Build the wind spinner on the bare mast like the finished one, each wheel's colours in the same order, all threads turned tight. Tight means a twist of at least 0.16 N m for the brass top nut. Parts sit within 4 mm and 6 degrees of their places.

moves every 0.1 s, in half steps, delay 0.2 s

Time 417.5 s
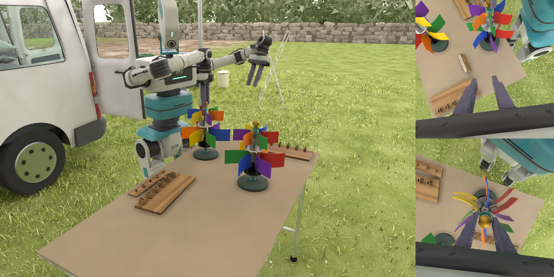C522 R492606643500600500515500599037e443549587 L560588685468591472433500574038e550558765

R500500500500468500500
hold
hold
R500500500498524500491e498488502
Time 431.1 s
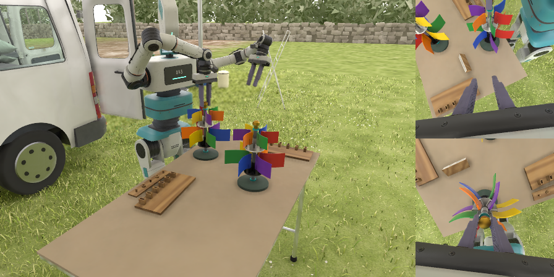C522 R492606643500600500409500459030e433516602 L560588685468591472433500574038e550558765

hold
hold
R500500500500484500510
R500500500500464500508
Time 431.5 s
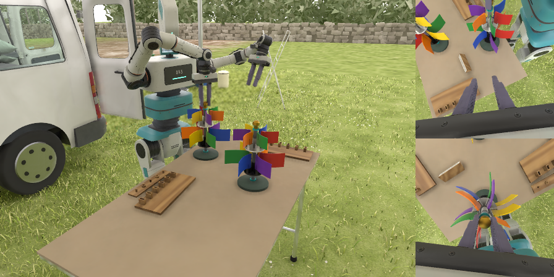C522 R492606643500600500407500463029e433516602 L560588685468591472433500574038e550558765

R500500500500444500500
R500500500500430500500
R500500500500438500500
R500500500500456500500
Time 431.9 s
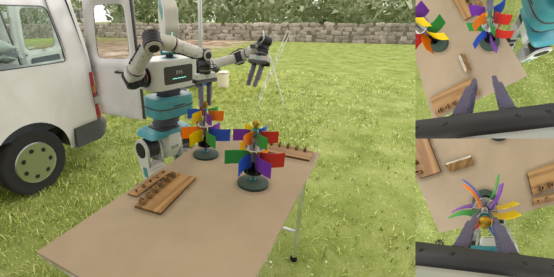C522 R492606643500600500428500430039e434520598 L560588685468591472433500574038e550558765

R500500500500476500500
hold
hold
hold
